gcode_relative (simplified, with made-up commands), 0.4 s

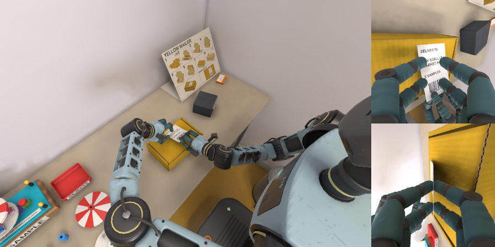R 494 -36 896, 91 -5 -41, -41 1 -91, 0, tips 19 -5 130, 19 6 130, -19 6 130, -19 -5 130. L 570 5 915, 2 -65 -76, 4 -76 65, 17, tips 19 17 131, 19 -17 131, -19 -17 131, -19 17 131. Base. Camera 214 301 1595, 38 -46 -80, -75 -67 3

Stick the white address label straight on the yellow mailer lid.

T1 G91 G1 X-1.1 Y-0.1 Z-10.6 A0.4 B6.7 C0.0 S0.0
T2 G91 G1 X-0.7 Y-33.4 Z-23.8 A-0.5 B0.0 C-0.3 S17.6
